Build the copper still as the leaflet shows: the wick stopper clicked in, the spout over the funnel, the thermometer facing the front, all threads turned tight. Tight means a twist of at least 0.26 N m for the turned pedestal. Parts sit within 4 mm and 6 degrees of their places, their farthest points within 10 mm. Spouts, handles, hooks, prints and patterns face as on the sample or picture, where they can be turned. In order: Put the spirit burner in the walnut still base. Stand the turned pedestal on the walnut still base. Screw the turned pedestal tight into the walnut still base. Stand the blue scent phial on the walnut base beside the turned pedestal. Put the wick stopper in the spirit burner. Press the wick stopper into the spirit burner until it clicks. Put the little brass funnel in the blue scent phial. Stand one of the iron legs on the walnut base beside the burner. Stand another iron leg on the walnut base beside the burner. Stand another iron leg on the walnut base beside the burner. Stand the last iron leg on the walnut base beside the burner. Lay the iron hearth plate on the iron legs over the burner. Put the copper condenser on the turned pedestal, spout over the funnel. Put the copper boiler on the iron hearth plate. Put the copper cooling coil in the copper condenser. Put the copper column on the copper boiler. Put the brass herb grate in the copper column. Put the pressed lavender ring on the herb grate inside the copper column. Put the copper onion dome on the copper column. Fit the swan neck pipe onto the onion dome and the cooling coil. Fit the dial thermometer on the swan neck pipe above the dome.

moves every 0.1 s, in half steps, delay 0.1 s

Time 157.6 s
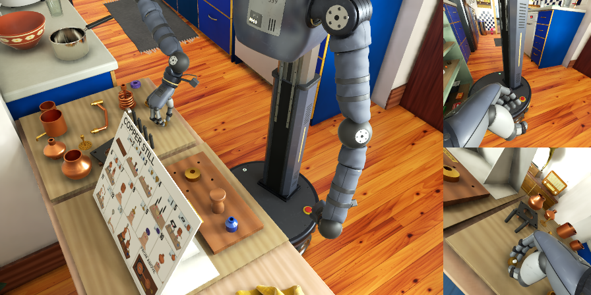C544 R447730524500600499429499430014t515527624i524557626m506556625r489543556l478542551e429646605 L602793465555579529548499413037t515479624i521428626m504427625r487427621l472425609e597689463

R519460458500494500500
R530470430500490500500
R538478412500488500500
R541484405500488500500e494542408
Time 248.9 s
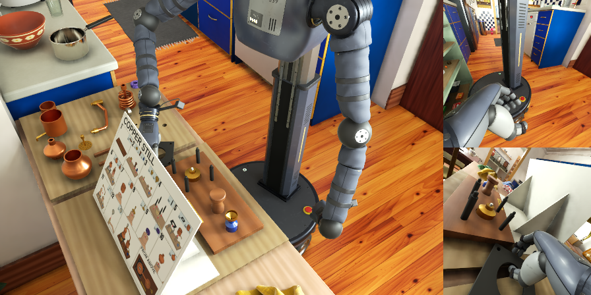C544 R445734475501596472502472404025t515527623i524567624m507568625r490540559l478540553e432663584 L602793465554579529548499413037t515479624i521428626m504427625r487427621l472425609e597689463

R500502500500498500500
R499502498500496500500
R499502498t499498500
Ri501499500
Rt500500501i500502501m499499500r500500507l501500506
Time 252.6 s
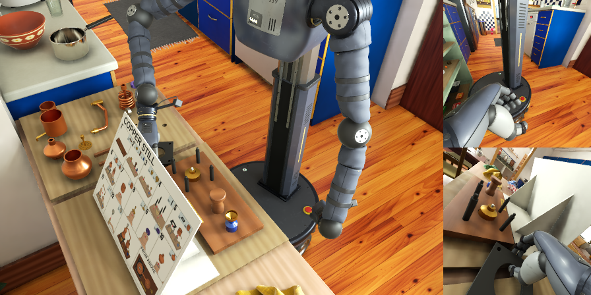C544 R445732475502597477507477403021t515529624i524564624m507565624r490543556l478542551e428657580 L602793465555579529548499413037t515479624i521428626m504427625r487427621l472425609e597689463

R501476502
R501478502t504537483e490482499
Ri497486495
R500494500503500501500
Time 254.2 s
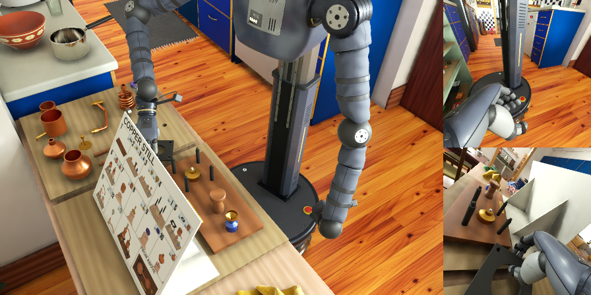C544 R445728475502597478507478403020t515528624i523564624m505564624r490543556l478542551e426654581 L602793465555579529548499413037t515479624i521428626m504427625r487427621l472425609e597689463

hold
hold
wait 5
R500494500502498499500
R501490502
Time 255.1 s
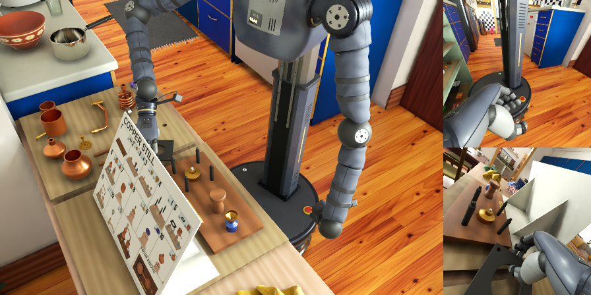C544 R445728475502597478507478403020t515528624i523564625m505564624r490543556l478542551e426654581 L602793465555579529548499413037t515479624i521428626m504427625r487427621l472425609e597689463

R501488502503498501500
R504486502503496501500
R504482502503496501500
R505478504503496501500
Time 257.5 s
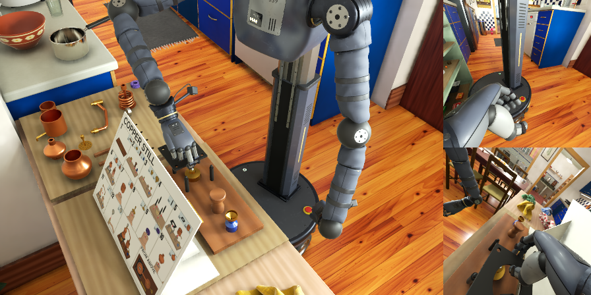C544 R477711454508600495553492416020t513529624i523564625m505564625r490543556l478542551e424635541 L602793465554579529548499413037t515479624i521428626m504427625r487427621l472425609e596689463

R519498484e510502478
R515498486e509500480
R513498490e506498487
R511498491e505500490
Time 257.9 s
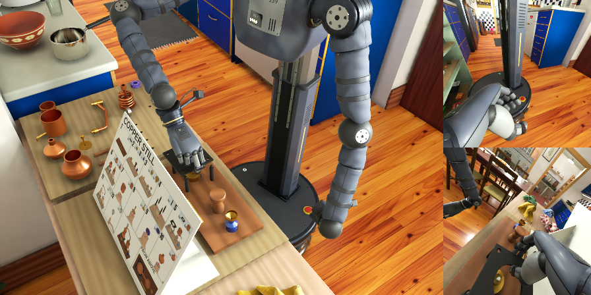C544 R481711450508600495554492416020t512529624i523564625m505565625r490543556l478542551e427635536 L602793465555579529548499413037t515479624i521428626m504427625r487427621l472425609e597689463

R508498493e505500490
R507496496e503500493
Re501498497
Rt506537482i499487496
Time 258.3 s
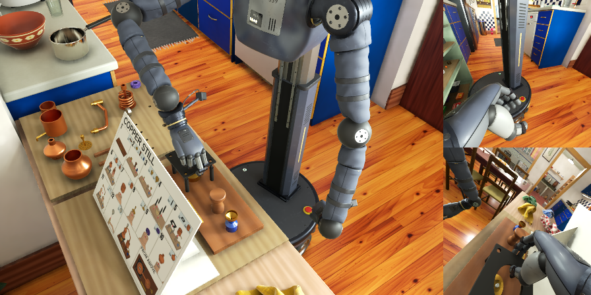C544 R483711448508600495553492416020t512529624i523564625m505565625r490543556l478542551e428636534 L602793465554579529548499413037t515479624i521428626m504427625r487427621l472425609e597689463

R500496500
hold
hold
hold
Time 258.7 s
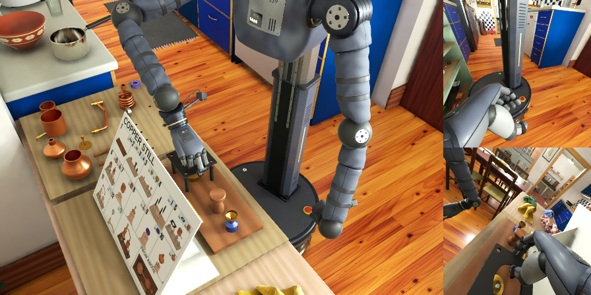C544 R483711448508600495554492416020t513529624i523564625m505565625r490543556l478542551e428636534 L602793465555579529548499413037t515479624i521428626m504427625r487427621l472425609e597689463

R501500502500502500500
R499504503500504500500
R498508504500508500500
R498506504
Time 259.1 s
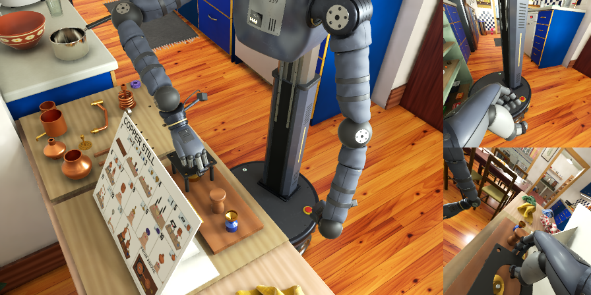C544 R483712449508600495552491415020t513529624i523564625m505565625r490543556l478542551e428637535 L602793465555579529548499413037t515479624i521428626m504427625r487427621l472425609e597689463

R499504503500502500500
R501504502
R500506500
R500506500
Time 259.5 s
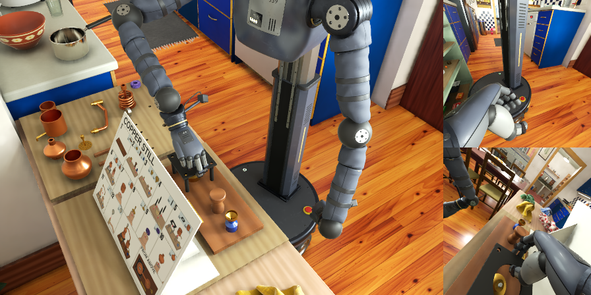C544 R483714449509599494550490414020t513529624i523564625m505565625r490543556l478542551e428638535 L602793465554579529548499413037t515479624i521428626m504427625r487427621l472425609e597689463

R501506502
R501506502
R500508500
R500504500
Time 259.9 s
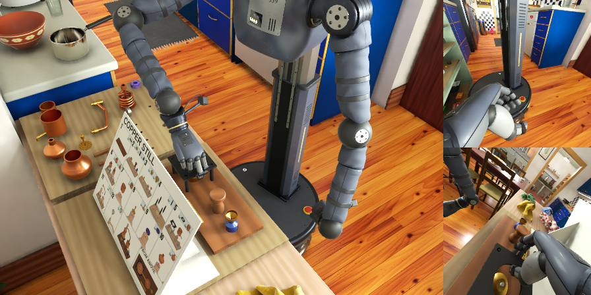C544 R483716449509599494550490414020t514529624i523564625m505565625r490543556l478542551e428639535 L602793465554579529548499413037t515479624i521428626m504427625r487427621l472425609e597689463

hold
hold
R500500500500500500500t503520493i499493498m500492497
Rt500499500i500499500m500499500
Rt500499500i500502500m500501500
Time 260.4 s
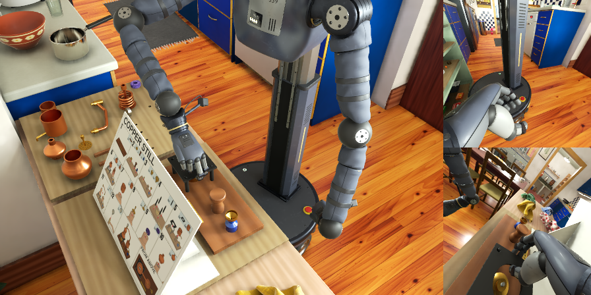C544 R483717449509599493550490414021t514529624i523564625m505565625r490543556l478542551e429640535 L602793465555579529548499413037t515479624i521428626m504427625r487427621l472425609e597689463

Rt500498500i500503500m500503500
Rt500498499i500504500m500504500
Rt500492499i500508500m500508500r500499502l500499501
Rt501485500i500516500m500515500r500498504l501497503
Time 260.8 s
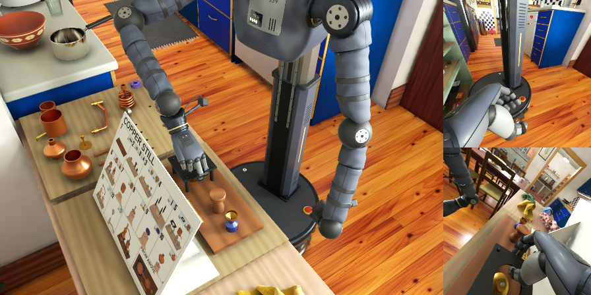C544 R483717449509599494550490414027t514525624i523567625m505568625r490543556l478542551e429640535 L602793465554579529548499413037t515479624i521428626m504427625r487427621l472425609e597689463

Rt501480501i500522501m501522501r500499503l500499504
Rt501476501i500526501m501525501r500499506l500499503
Rt501481500i500517500m501519500l500501504
Ri500509499r500499505
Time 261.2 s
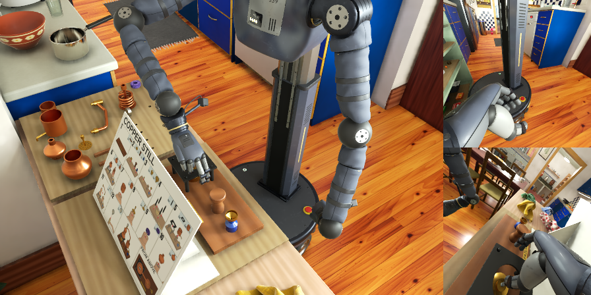C544 R483717449509599494550490414073t515504625i523593627m506591626r490541561l478540555e429640535 L602793465554579529548499413037t515479624i521428626m504427625r487427621l472425609e597689463

Rr500500502
Rr500500502l500500501
hold
R499490503500502500500l500499501
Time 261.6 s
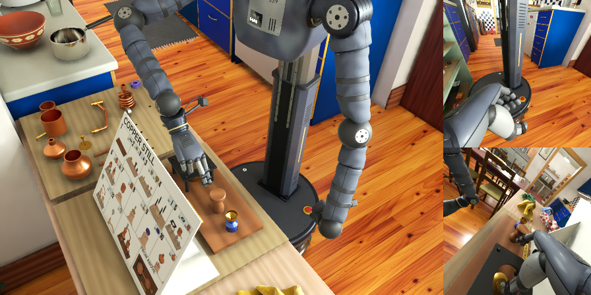C544 R483717449509599494550490414094t515492624i523602626m506601625r490540566l478540558e429640535 L602793465554579529548499413037t515479624i521428626m504427625r487427621l472425609e597689463

R498472504l501499502e491480505
R490458518500508500500l501499501
R475454543501516502500
R456458563501524502500
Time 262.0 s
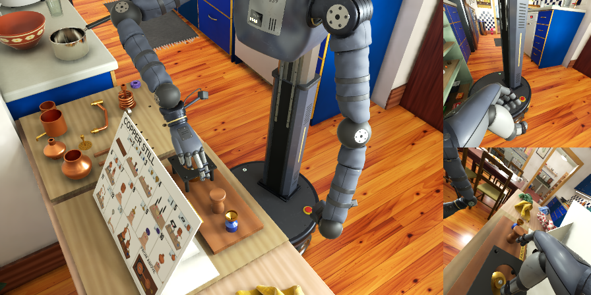C544 R481710452508599494546491412094t515493624i523602626m506601625r490540566l479539559e427637537 L602794465554579529549499413037t515479624i521428626m504427625r487427621l472425609e596689463

R441462573500528500500
R433470575503530501500
R428474574503532501500
R425476569503534501500
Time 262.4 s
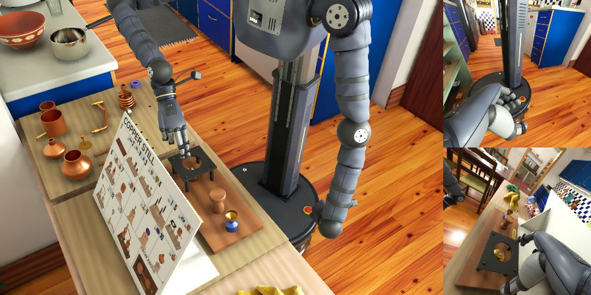C544 R468703467506600493526492404094t515493624i523602626m506601625r490540566l479539559e420635557 L602793465555579529548499413037t515479624i521428626m504427625r487427621l472425609e596689463

R423480565503536501500e492480591
R420484562503536501500
R417484557503536501500
R417488552504536502500
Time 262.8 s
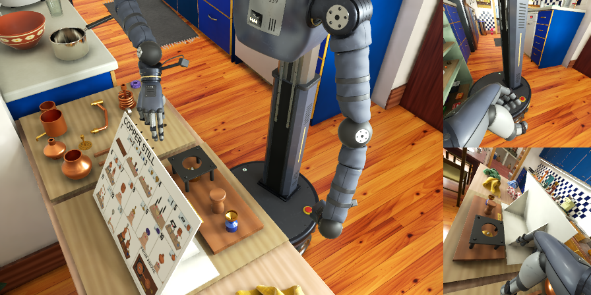C544 R451698481504600493499493400094t515493624i523602626m506601625r490540566l479539559e418631578 L602793465554579529548499413037t515479624i521428626m504427625r487427621l472425609e597689463

R417490548504536502500
R416492546503536501500
R414494543503536501500
R414496540503536501500
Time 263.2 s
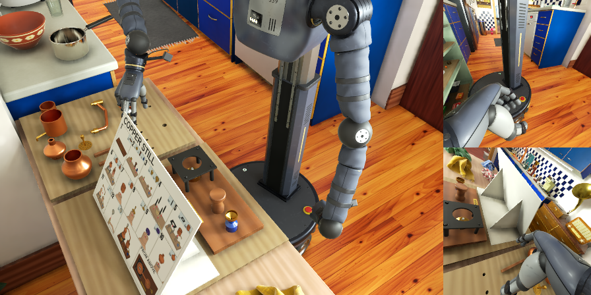C544 R432696492501600494472495404094t515493624i523602626m506601625r490540566l479539559e420628593 L602793465554579529548499413037t515479624i521428626m504427625r487427621l472425609e597689463

R413498538503536501500e508484528
R411500535503538501500
R410500533503538501500
R410504533502536499500
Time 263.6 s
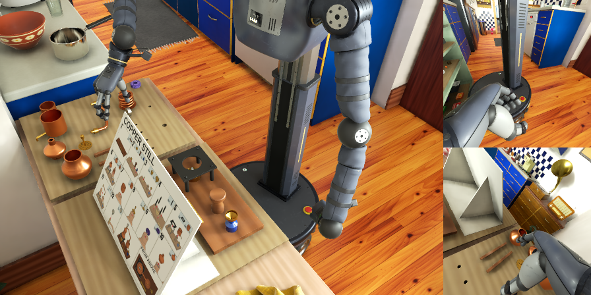C544 R413696500500600496446496416094t515493624i523602626m506601625r490540566l479539559e422626600 L602793465555579529549499413037t515479624i521428626m504427625r487427621l472425609e597689463

R407506532502536499500
R405510529503536501500
R403512525503536501500
R402516524503536501500
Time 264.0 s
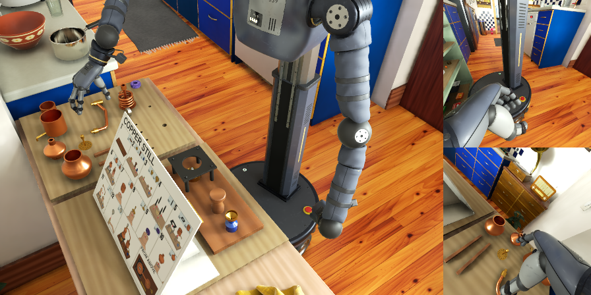C544 R392697507499600498425498433094t515493624i523602626m506601625r490540566l479539559e422626601 L602793465554579529548499413037t515479624i521428626m504427625r487427621l472425609e597689463

R401522525503536501500e491504473
R400526520500534500500
R401528518500532500500
R410532517503530501500
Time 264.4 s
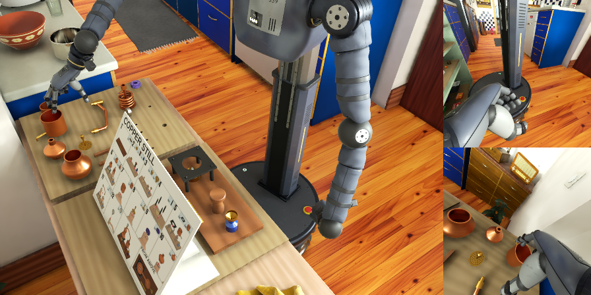C544 R370703512500600499411499455094t515493624i523602626m506601625r490540566l479539559e420627596 L602793465554579529548499413037t515479624i521428626m504427625r487427621l472425609e597689463

R421532512503526501500
R435530509500520500500
R449528505500514500500
R468520505501510502500
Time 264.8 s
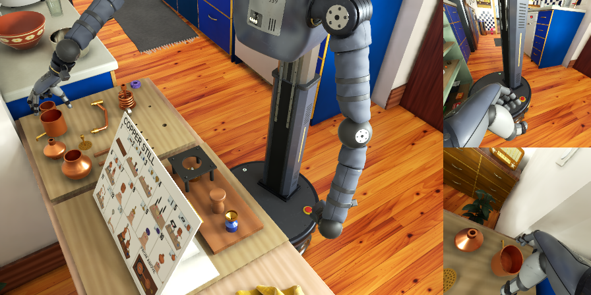C544 R354709515501600500404501472094t515493624i523602626m506601625r490540566l479539559e419632586 L602793465554579529548499413037t515479624i521428626m504427625r487427621l472425609e597689463

R487508501
hold
R502500499
hold
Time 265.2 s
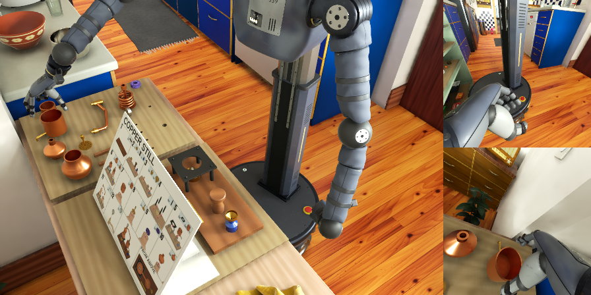C544 R351711515500600500403500475094t515493624i523602626m506601625r490540566l479539559e419633582 L602793465555579529548499413037t515479624i521428626m504427625r487427621l472425609e597689463

hold
hold
R499498498
hold
hold
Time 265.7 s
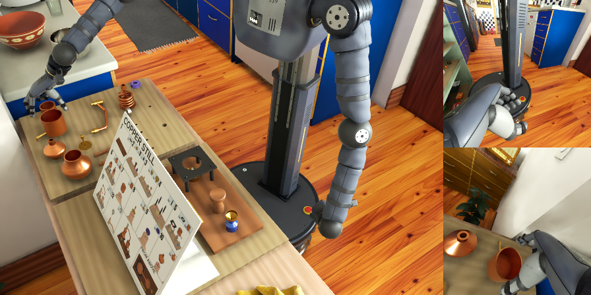C544 R351711515500600500403500475094t515493624i523602626m506601625r490540566l479539559e419633582 L602793465554579529548499413037t515479624i521428626m504427625r487427621l472425609e597689463

hold
R503518501t500503501m500499500
R503536501t500509502i500498501m500496500r500500499l500500499
R503538501499500498500t500503501i501500500m500499500r499500500l500500501
R500530500t500508501i500497501m500497500r500500499l500500499e502508487
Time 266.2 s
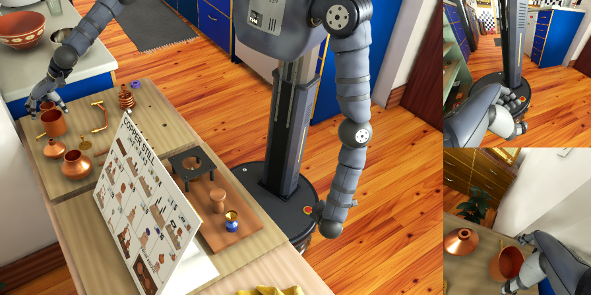C544 R351715515500600500403500475090t515496625i523602626m506600625r490540566l479539559e419635581 L602793465554579529548499413037t515479624i521428626m504427625r487427621l472425609e597689463

R500516500t500513501i500495501m500494500r500500497l500500497
R500504500t500517501i499493501m500492500l501500497
Rt500491498i500502499m500503500r500500501l500500502
Rt500484497i500504498l500500502
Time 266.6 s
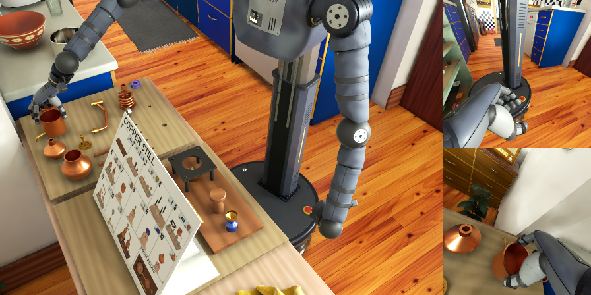C544 R351719515501600500403501475073t515507626i523596627m506594625r490540563l479539557e419636579 L602793465554579529548499413037t515479624i521428626m504427625r487427621l472425609e596689463

R500500500t500484497i500504498m500506500
Rt500495499m500502500l500500501
Rt500506500i500495500m500496500
Rt500508501i500493501
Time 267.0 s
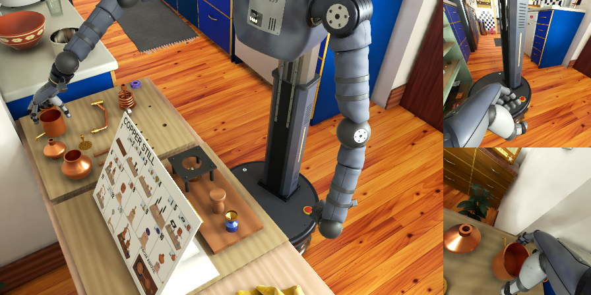C544 R351719515501600500403501475093t515492624i523600625m506600626r490540566l478539559e419636579 L602793465554579529548499413037t515479624i521428626m504427625r487427621l472425609e596689463

Rt500507501i500493501m500495500
Rt500506500i500495500m500495500
Ri500501500m500495500
Rt500504500m500495500
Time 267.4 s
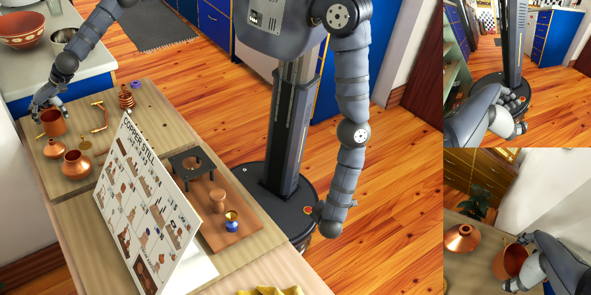C544 R351719515501600500403501475077t515501625i523592626m506594625r490540566l478539560e419636579 L602793465554579529548499413037t515479624i521428626m504427625r487427621l472425609e596689463

Rt499500500m500495500
Rt500504500i500499500m500498500
Rt500516500i500493500m500494499r500500498l501500498
Rt501527498i499488500m500489498r500500497
R503490501t501528497i499488500m500486498l501500497
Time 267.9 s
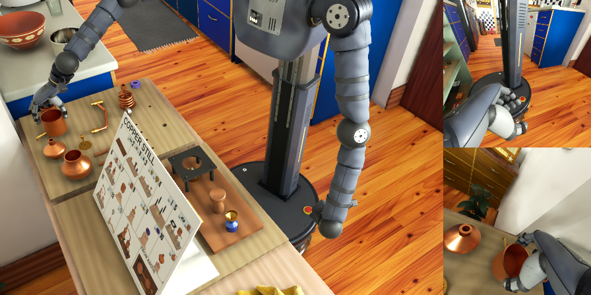C544 R351719515501600500403501475071t515505624i523592626m506591625r490540565l479539559e419636579 L602793465555579529548499413037t515479624i521428626m504427625r487427621l472425609e596689463

R507472500500498500500t501528496i499487500m500483498r500500497
R525456499500492500500i499486500r500500497l501500498
R556450497500484500500r500500497l501500498
R584452496500480500500r500500497l500500498
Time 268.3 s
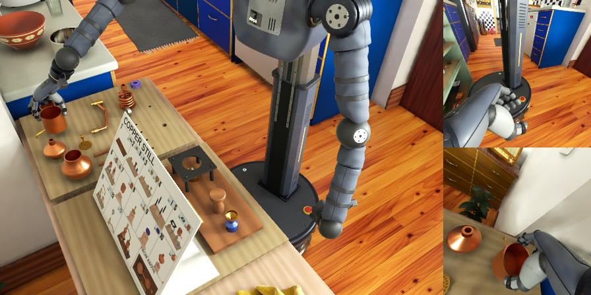C544 R354714515501600500404501472069t516507624i523590626m506591625r490540562l479539556e419634583 L602793465555579529548499413037t515479624i521428626m504427625r487427621l472425609e596689463

R598456492498476501500
R604460487500474500500i499487500r500501497l500500498
R606464483500472500500
R606464478499470498500e506478529
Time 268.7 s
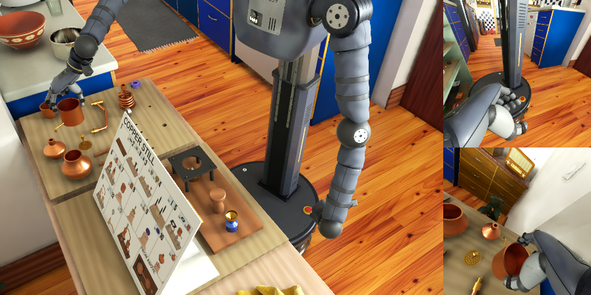C544 R373705513500600500410500457069t516507624i524590626m506591625r490540559l479539554e421629596 L602793465555579529548499413037t515479624i521428626m504427625r487427621l472425609e596689463

R607466476501470497500t501528497r499501499l500501499
R605468469501470497500
R603470466500470500500
R601472463500472500500r500501499l500501499
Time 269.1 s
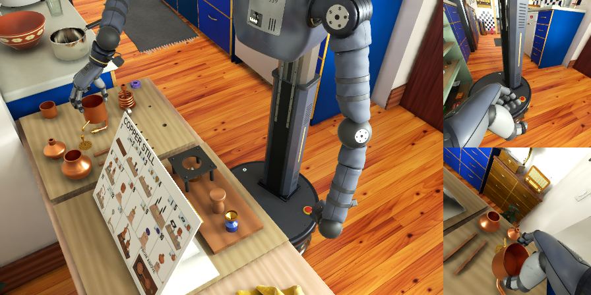C544 R396698508500600500422500438069t516507624i524590626m506590625r490541557l479540552e422626601 L602793465555579529548499413037t515479624i521428626m504427625r487427621l472425609e597689463

R602474460501472497500
R600474456501472497500
R598476450500472500500e486502457
R596478447500472500500e485502444
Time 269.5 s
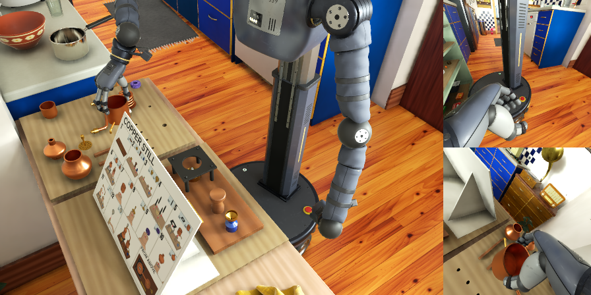C544 R418692499501600500437500423069t516507625i524590626m506590625r490542556l478541551e421626597 L602793465555579529548499413037t515479624i521428626m504427625r487427621l472425609e597689463

R595480445499474498500e487506436
R593484442499474498500e489510427
R590486436500474500500e492514416
R588488433500476500500e495512407
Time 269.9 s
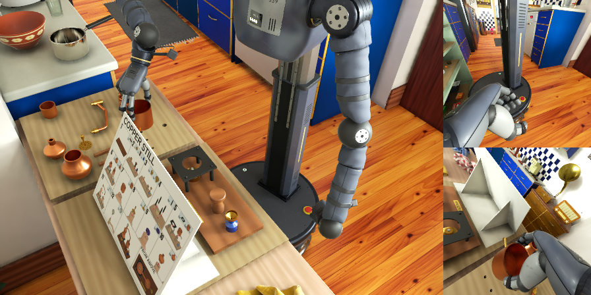C544 R439688487501600500454500411069t516507625i524590626m506590625r490542556l478541551e418628583 L602793465555579529549499413037t515479624i521428626m504427625r487427621l472425609e597689463

R587492431499478498500e502510403
R585494428499480498500e509510399
R583496424500480500500
R580500424500480500500
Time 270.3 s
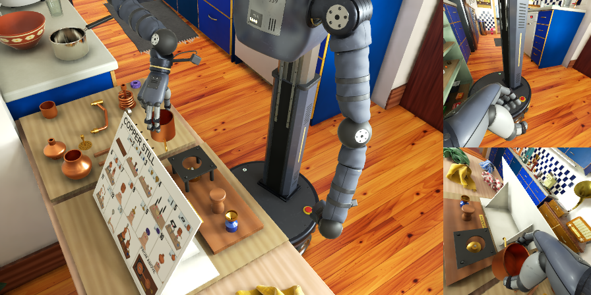C544 R458686472501600500469500405069t516507625i524590626m506590625r490542556l478541551e418630561 L602793465554579529548499413037t515479624i521428626m504427625r487427621l472425609e597689463

R578504420500482500500
R575508420500482500500e537510403
R573510419497484499500e543508409
R570514418497486499500e549510415
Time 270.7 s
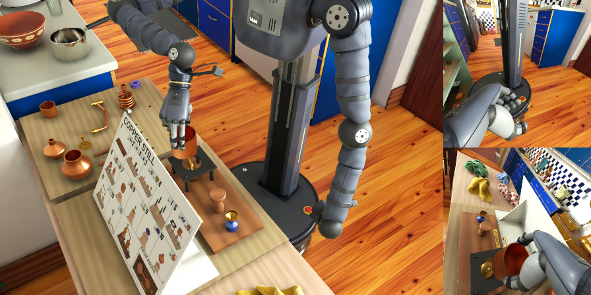C544 R475688454501600501483501401069t516507625i524590626m506590625r490542556l478541551e425633539 L602793465554579529548499413037t515479624i521428626m504427625r487427621l472425609e597689463

R567518418499486498500e556512418
R561520423500488500500e556512427
R552520431498490501500t500528496r500501500l500501500e553512440
R541518445497492499500
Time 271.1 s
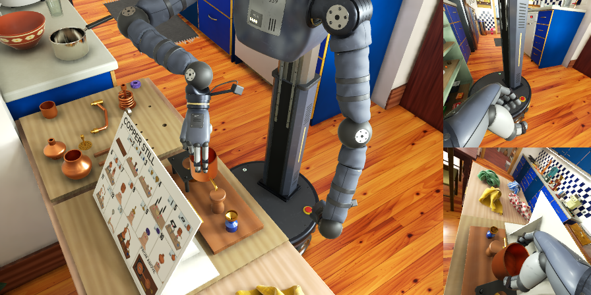C544 R490692437501600501494501400069t516507625i524590626m506590625r490542556l478541551e437635521 L602793465554579529548499413037t515479624i521428626m504427625r487427621l472425609e597689463

R533516457497494499500
R519510473
R506502487
hold
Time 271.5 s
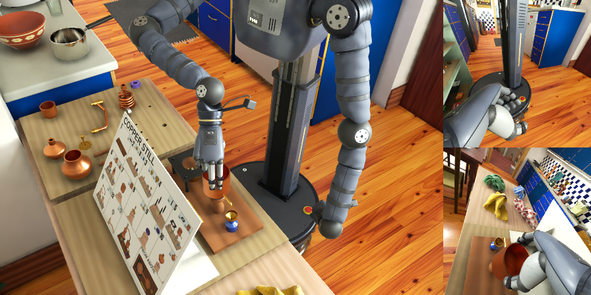C544 R498695427501600500499500400068t515507624i524590626m506590625r490543556l478542551e445638513 L602793465554579529549499413037t515479624i521428626m504427625r487427621l472425609e597689463

hold
hold
hold
hold
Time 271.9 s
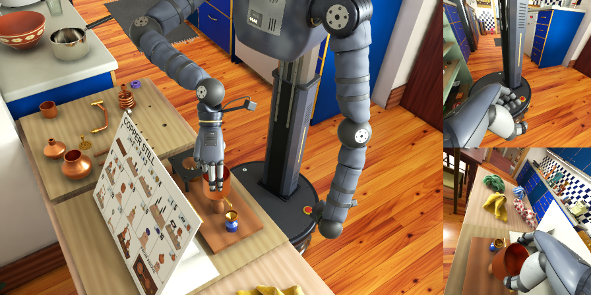C544 R497695426501600500498500400068t515507624i524590626m506590625r490543556l478542551e445638513 L602793465554579529548499413037t515479624i521428626m504427625r487427621l472425609e597689463

R501498502
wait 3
R499502503
R501506502501498502500
R501510502
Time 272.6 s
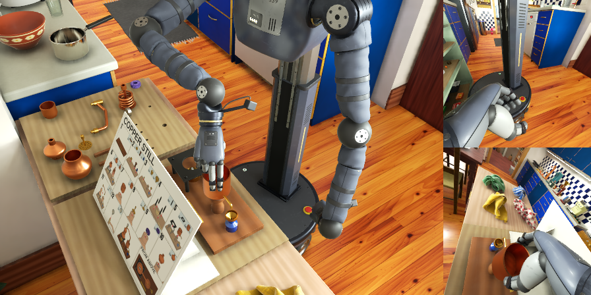C544 R498695427501600500498500400068t515507624i524590626m506590625r490543556l478542551e445638513 L602793465554579529548499413037t515479624i521428626m504427625r487427621l472425609e597689463

R502510499502498499500
R500510500502498499500
R500508500
R501508502
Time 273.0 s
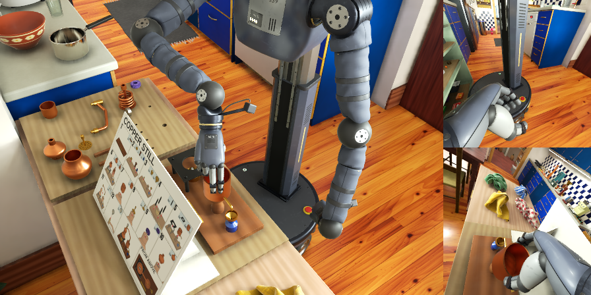C544 R498698427501600501500501400068t515507624i524590626m506590625r490543556l478542551e446639513 L602793465554579529548499413037t515479624i521428626m504427625r487427621l472425609e597689463

R501508502
R500508500
R500508500
R500506500
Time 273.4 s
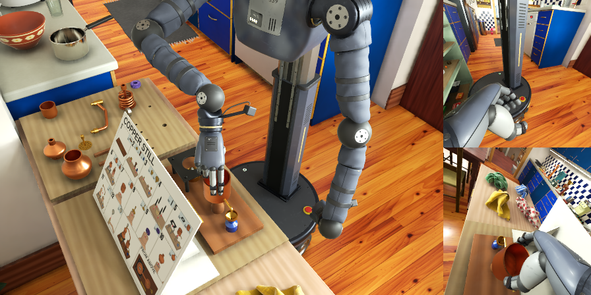C544 R498700427501600501500501400068t515507624i524590626m506590625r490543556l478542551e446640513 L602793465554579529548499413037t515479624i521428626m504427625r487427621l472425609e597689463

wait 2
Rt501523498i499490500m500487499
Rt500509500i500496500m500495500
Rt500499500i500501500m500501500
Rt500498500i500502500m500502500
Rt500497500i500503500m500503500
Rt500497500i500504500m500504500
